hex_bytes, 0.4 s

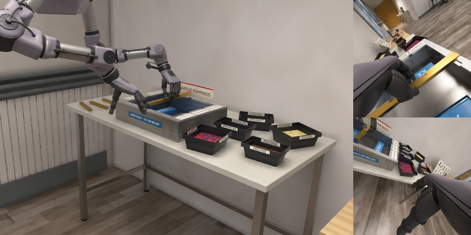R -170 412 1309, 0 100 -1, 95 0 31, 96, tips 15 -12 123, 26 105 124, 5 106 125, -16 106 122, -40 102 103. L -24 488 1798, -5 100 -5, -69 0 73, 14, tips 16 -32 124, 22 -62 125, 5 -61 125, -12 -59 122, -30 -57 109. Base. Camera 1427, 1 31 95, 100 -4 0

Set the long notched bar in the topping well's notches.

8008008008008008000008008008008008008008008008008008008008008008007FF7ED86C800800800FFF800800800800800800800800800800800800800800800800800800
